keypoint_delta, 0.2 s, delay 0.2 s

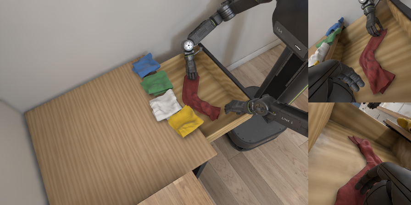R 163 1116 803, 18 98 -9, 3 -10 -99, 31, tips 13 17 105, 17 60 105, 3 61 106, -10 61 102, -23 63 92. L 317 980 475, 0 100 0, 82 0 -57, 30, tips 12 -18 105, 18 -61 106, 3 -61 105, -11 -61 102, -23 -62 92. Base. Camera 1802, -8 87 48, 100 9 0

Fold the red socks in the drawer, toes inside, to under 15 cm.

R499496500498502514503498484t500493500i500508500m500508500r500508500l500508500 L500500500504500497496500502t500501499i500500500m500500500r500500500l500501500
